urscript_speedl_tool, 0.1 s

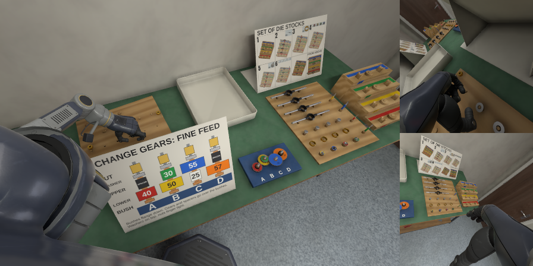R 527 287 134, 0 100 0, 40 0 92, 96, tips 15 -12 123, 21 106 124, 4 106 125, -13 107 122, -28 104 102. L -273 680 425, 1 100 0, -99 1 -11, 19, tips 17 -23 107, 17 -71 108, 6 -43 75, -10 -40 66, -22 -39 59. Base. Head 24 56. Camera 739, 0 83 56, 100 0 0

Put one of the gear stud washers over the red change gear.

speedl(in_tool([0.000, 0.000, 0.000, 0.00, 0.00, 0.00]), a=5) # right
rq_move(0) # right
set_thumb([0.000, 0.000, 0.000]) # right
set_index([0.000, 0.000, 0.000]) # right
set_middle([0.000, 0.000, 0.000]) # right
set_ring([0.000, 0.000, 0.000]) # right
set_little([0.000, 0.000, 0.000]) # right
speedl(in_tool([0.014, 0.028, 0.018, -0.03, -0.01, 0.10]), a=5) # left
rq_move(205) # left
set_thumb([0.000, 0.000, 0.000]) # left
set_index([0.000, 0.000, 0.000]) # left
set_middle([0.000, 0.000, 0.000]) # left
set_ring([0.000, 0.000, 0.000]) # left
set_little([0.000, 0.000, 0.000]) # left
set_base([0.000, 0.000, 0.00])
set_head([0.00, 0.00])
